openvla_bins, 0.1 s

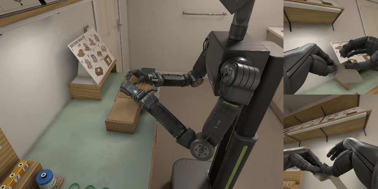R -59 -76 988, -65 55 -53, -50 -83 -25, 25, tips 12 18 105, 18 56 105, 3 56 105, -10 56 102, -23 57 92. L -83 -45 972, -33 -2 94, 69 68 25, 0, tips 13 -35 104, 17 -41 105, 3 -38 105, -11 -38 102, -23 -40 92. Base. Camera 1599, -1 -83 -56

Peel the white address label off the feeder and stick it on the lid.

132 125 131 128 128 128 72 128 129 128 128 128 128 128 128 128 128 128 128 128 128 128 128 128 128 128 128 128 0 128 128 128 128 128 128 128 128 128 128 128 128 128 128 128 128 128 128
